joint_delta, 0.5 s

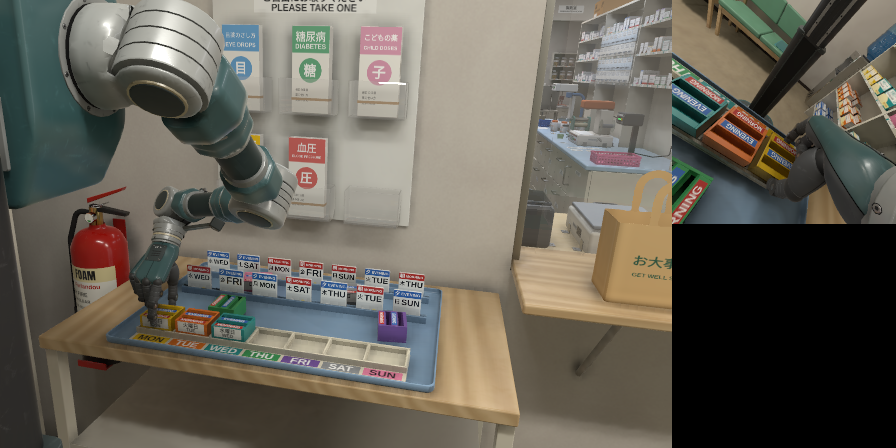R joints 52 6 -81 62 86 -98 -122, 400 58 47, -2 -1 -100, -100 1 2, 37, tips 15 11 124, 15 81 125, 6 45 63, -10 43 56, -22 42 51. Torso joints 832. Base. Camera -476 -450 527, 94 17 -28, 19 -98 3

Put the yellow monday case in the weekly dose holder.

R504511509525507493522508t500495500i500505500m500499505r500498503l500499503 B500500500
